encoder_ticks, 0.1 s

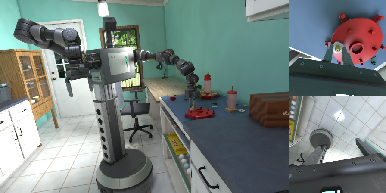R joints -3 119 8 135 -71 24 142, 316 -471 309, 0 0 -100, 0 -100 0, 110. L joints 89 1 -127 41 -63 26 19, 668 162 70, 0 0 -100, 88 -47 0, 28. Torso joints 770. Base. Camera 1150 -932 481, -63 74 -25, 78 62 -10
2019,3407,2139,3584,1236,2318,3660,110,3061,2056,601,2520,1335,2347,2268,28,770,0,0,2048

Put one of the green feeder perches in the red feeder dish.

2021,3407,2139,3584,1235,2318,3660,110,3085,2075,621,2561,1319,2333,2276,28,770,0,0,2048
